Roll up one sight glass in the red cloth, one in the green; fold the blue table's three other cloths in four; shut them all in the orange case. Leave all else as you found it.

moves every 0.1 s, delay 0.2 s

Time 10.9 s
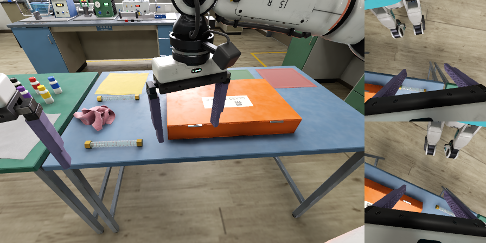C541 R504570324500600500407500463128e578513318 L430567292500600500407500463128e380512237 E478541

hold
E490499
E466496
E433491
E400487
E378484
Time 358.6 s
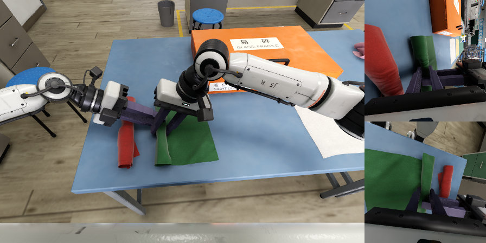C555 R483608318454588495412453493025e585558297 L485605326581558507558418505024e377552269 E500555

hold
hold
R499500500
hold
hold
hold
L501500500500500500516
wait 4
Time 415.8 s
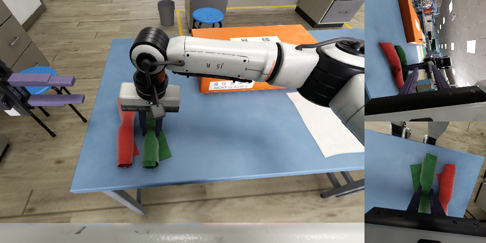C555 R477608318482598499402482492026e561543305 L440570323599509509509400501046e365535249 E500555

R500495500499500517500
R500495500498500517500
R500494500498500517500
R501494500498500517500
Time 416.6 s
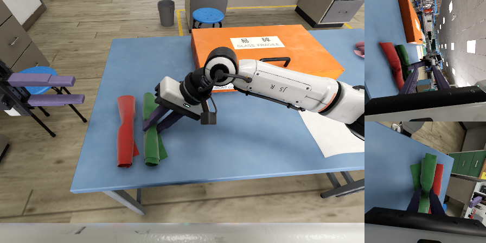C555 R477603318434575495425434493026e589559295 L440570323599509509509400501046e365535249 E500555

R503491500499500517500
R504489500499500517500
R505487501499500518500
R506487501498500518500
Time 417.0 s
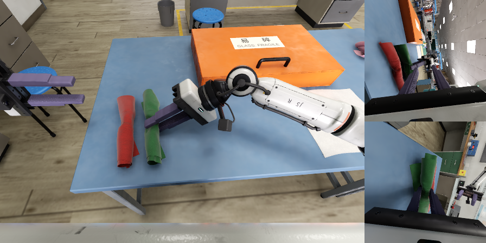C555 R478600317417555493445417495026e598567286 L440570323599509509509400501046e365535249 E500555

R506486500498500517500
R507485501499500517500
R508483501499500518500
R509481501499500518500
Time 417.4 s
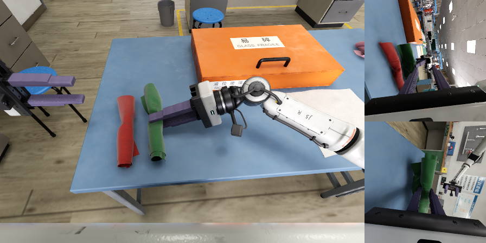C555 R481593318405529492471404497025e602578275 L440570323599509509509400501046e365535249 E500555

R509481500499500516500
R509482500499500513500e495516485
R507487500499500509500e493514488
R504492500499500506500e493510492 L500500500
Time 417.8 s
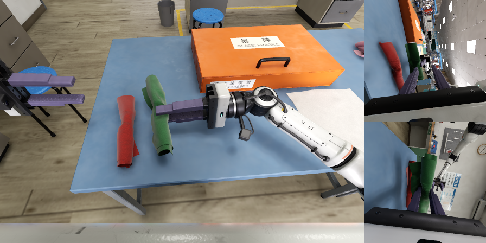C555 R485585318401505492495400499025e601586267 L440570323599509509509400501046e365535249 E500555

R501496500500500503500
hold
hold
hold
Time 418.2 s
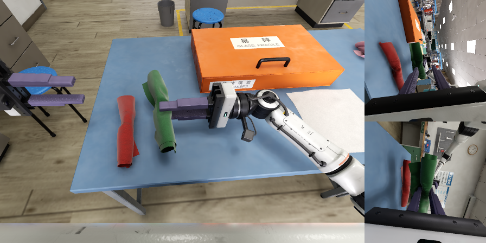C555 R486583318400500491500400500025e599588265 L440570323599509509509400501046e365535249 E500555

hold
hold
hold
hold
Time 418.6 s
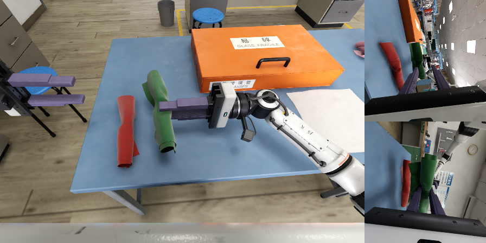C555 R486583318400500491500400500025e599588265 L440570323599509509509400501046e365535249 E500555

hold
hold
hold
hold
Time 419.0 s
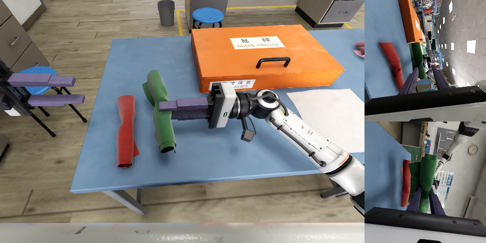C555 R486583318400500491500400500025e599588265 L440570323599509509509400501046e365535249 E500555

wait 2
Re494499495 L502500500500500502500e501493502
L505499500500500503500
L510498500500500505500
L514498500500499508500
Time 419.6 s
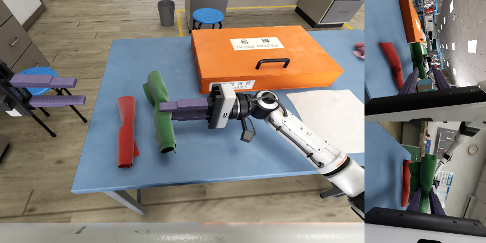C555 R486585318400500491500400500025e598590264 L440571323599510509510401501046e365536249 E500555

L517495500500499511500
L519494500499499512500
L520494500499499512500
L520495500499499512500
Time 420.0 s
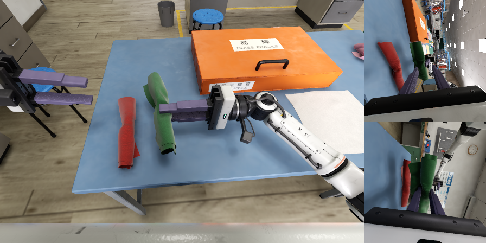C555 R486585318400500491500400500025e598590264 L448570323596526510526403502046e364533247 E500555

L519495500499499512500
L519495500500499512500
L519494500500499512500
L519495500499499512503
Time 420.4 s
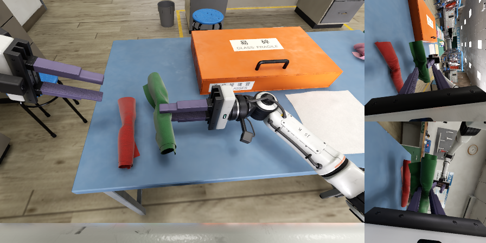C555 R486585318400500491500400500025e598590264 L455568323591541511541409503046e365531248 E500555

L519498500499499512500
L519501501499499512500
L518505502499499511500e509483519
L518509502499499511500
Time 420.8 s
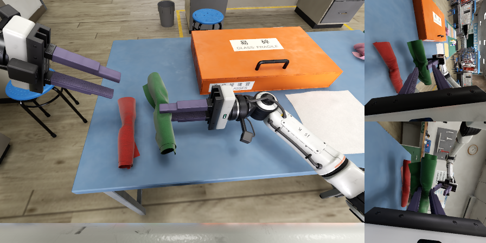C555 R486585318400500491500400500025e598590264 L465567324580559511559419505047e367525255 E500555

L518511502500500511500
L518512502499500511500
L518512503499500511500
L517511503499500510500
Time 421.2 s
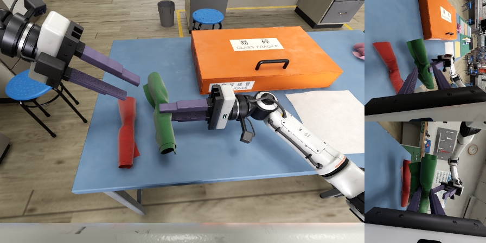C555 R486585318400500491500400500025e598590264 L473571324569571511571430506049e373517264 E500555

L516512502499500509500
L514512502500500508500
L512512502500500505500
L511512501500500502500
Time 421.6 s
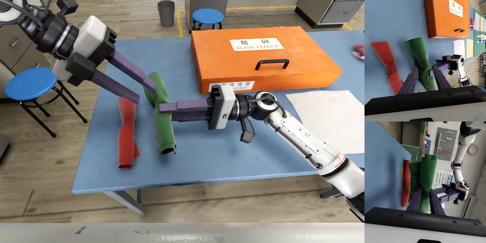C555 R486585318400500491500400500025e598590264 L479576325559580510580440506049e379512272 E500555

L509512501
L508511501
L508511502
L508512501
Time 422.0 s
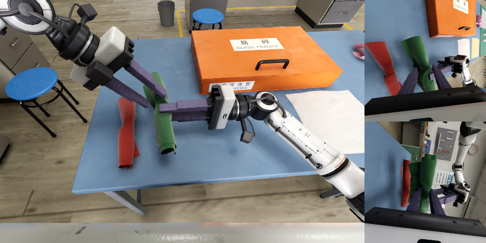C555 R486585318400500491500400500025e598590264 L483581326557582510582443506049e384510278 E500555

L507511501
L506509501
L505506501
L503504501500499500497
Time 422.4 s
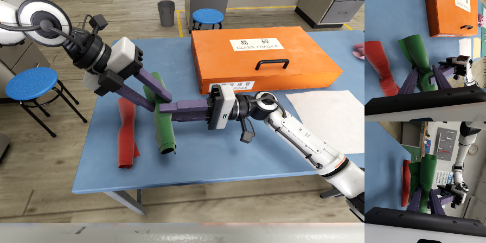C555 R486585318400500491500400500025e598590264 L487586327557582510582443506049e387512282 E500555

hold
hold
hold
hold
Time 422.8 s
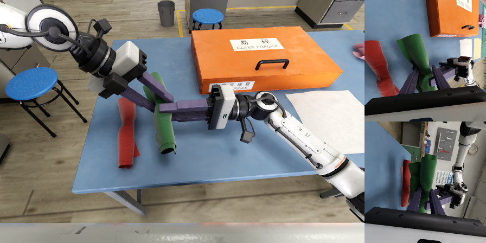C555 R486585318400500491500400500025e598590264 L488587327557582510582443507046e388512282 E500555

hold
hold
R500500500500500501506 L500500500500500500496
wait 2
R500499500 L500500500500500500496
hold
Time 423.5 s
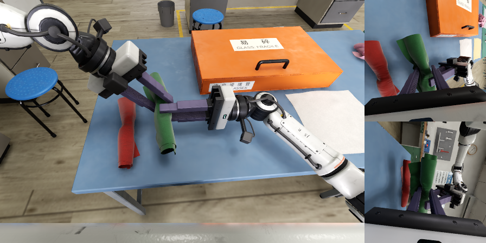C555 R486585318400499491501400500025e597590263 L488587327557582510582443507042e388512282 E500555

L500500500500500500496
hold
L500500500500500500496
hold
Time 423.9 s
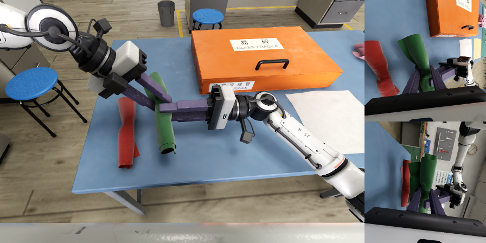C555 R486585318400499491501400500026e597590263 L488587327557582510582443507035e388512282 E500555

L500500500500500501496
hold
L499500500500501500496
hold
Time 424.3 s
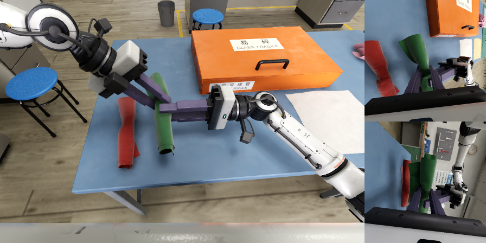C555 R486585318400499491501400500026e597590263 L488587327556582510582443507028e388511282 E500555

L499501500
hold
L499501500501500501496
hold
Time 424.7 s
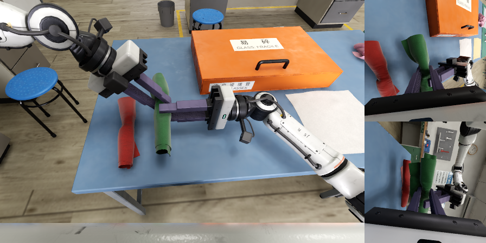C555 R486585318400500492500400500026e597590264 L488587327557582510582443507027e388512282 E500555

L499501500500500500500
hold
hold
hold
